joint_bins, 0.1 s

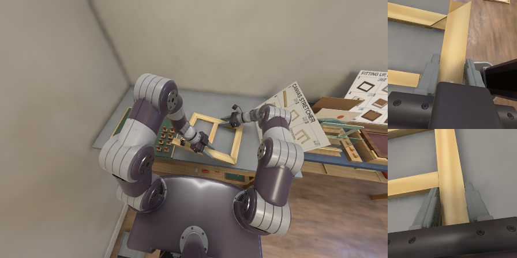R joints 9 57 29 56 -116 -58 -134, 577 -102 24, 16 75 -64, 98 -20 0, 40. L joints -14 16 37 114 -100 -46 18, 304 -37 103, -15 -69 -71, -98 20 1, 40. Torso joints 736. Base. Camera 13 10 740, 55 9 -83, 15 -99 0

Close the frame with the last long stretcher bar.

128 128 128 128 128 128 128 80 126 136 136 120 138 129 116 80 128 128 128 128
